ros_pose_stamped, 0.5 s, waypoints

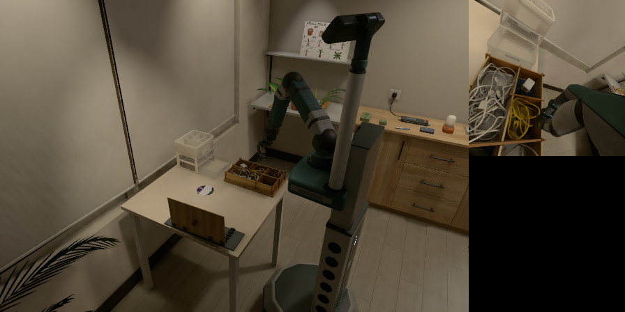R 509 -240 139, -17 8 -98, 87 -46 -19, 0, tips 15 43 124, 24 50 126, 6 51 125. Base. Camera -329 1239 1151, 50 -70 -51, -82 -58 0
pose: {position: {x: 0.5091, y: -0.2402, z: 0.1390}, orientation: {x: -0.854, y: -0.512, z: 0.055, w: 0.077}}
gripper: {position: 0.0000}
thumb: {thumb_x: 0.0147, thumb_y: 0.0425, thumb_z: 0.1237}
index: {index_x: 0.0241, index_y: 0.0499, index_z: 0.1256}
middle: {middle_x: 0.0056, middle_y: 0.0505, middle_z: 0.1252}
base: {forward: 0.0000, left: 0.0000, turn_left: 0.000}

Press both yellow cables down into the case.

pose: {position: {x: 0.5335, y: -0.1893, z: 0.0930}, orientation: {x: -0.821, y: -0.566, z: -0.024, w: -0.067}}
thumb: {thumb_x: 0.0157, thumb_y: 0.0449, thumb_z: 0.1230}
index: {index_x: 0.0236, index_y: 0.0487, index_z: 0.1251}
middle: {middle_x: 0.0057, middle_y: 0.0492, middle_z: 0.1245}
base: {forward: 0.0001, left: 0.0000, turn_left: 0.000}
